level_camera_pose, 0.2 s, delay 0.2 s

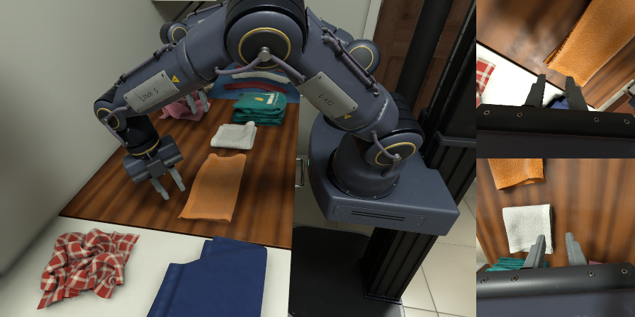R -133 422 822, 21 97 -7, -96 22 19, 30. L -162 451 482, 26 96 4, 88 -25 41, 30. Base. Camera 1349, -2 61 80, 100 3 0
R467606456521597493404522519030 L459613370526596504588475541030 B500500500

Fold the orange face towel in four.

R467603477510599494403511520034 L464612369516598508574483564035
